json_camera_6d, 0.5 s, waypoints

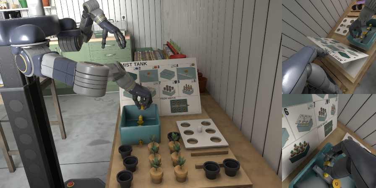R 4 58 1078, 2 85 52, 97 -15 21, 8, tips 14 36 124, 24 58 126, 6 59 125, -10 43 56, -22 41 51. L -154 -256 1221, 6 93 36, -91 -9 40, 96, tips 15 12 123, 21 -106 124, 4 -106 125, -13 -107 122, -28 -104 102. Base. Camera 560, -6 -93 -37
{"right": {"position": [0.004, 0.058, 1.078], "rotation": [-0.256, -0.497, 0.829, 0.966, -0.151, 0.208], "gripper": 0.008, "thumb": [0.014, 0.036, 0.124], "index": [0.024, 0.058, 0.126], "middle": [0.006, 0.059, 0.125], "ring": [-0.010, 0.043, 0.056], "little": [-0.022, 0.041, 0.051]}, "left": {"position": [-0.154, -0.256, 1.221], "rotation": [-0.402, 0.358, -0.843, -0.914, -0.093, 0.396], "gripper": 0.096, "thumb": [0.015, 0.012, 0.123], "index": [0.021, -0.106, 0.124], "middle": [0.004, -0.106, 0.125], "ring": [-0.013, -0.107, 0.122], "little": [-0.028, -0.104, 0.102]}, "base": [0.000, 0.000, 0.000]}

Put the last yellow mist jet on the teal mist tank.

{"right": {"position": [-0.004, 0.077, 1.099], "rotation": [-0.173, -0.509, 0.843, 0.984, -0.120, 0.130], "gripper": 0.000, "thumb": [0.016, 0.050, 0.119], "index": [0.022, 0.050, 0.123], "middle": [0.006, 0.052, 0.122], "ring": [-0.010, 0.042, 0.056], "little": [-0.021, 0.041, 0.052]}, "left": {"position": [-0.154, -0.256, 1.221], "rotation": [-0.402, 0.357, -0.843, -0.913, -0.094, 0.396], "gripper": 0.096, "thumb": [0.015, 0.012, 0.123], "index": [0.021, -0.106, 0.124], "middle": [0.004, -0.106, 0.125], "ring": [-0.013, -0.107, 0.122], "little": [-0.028, -0.104, 0.102]}, "base": [0.000, 0.000, 0.000]}
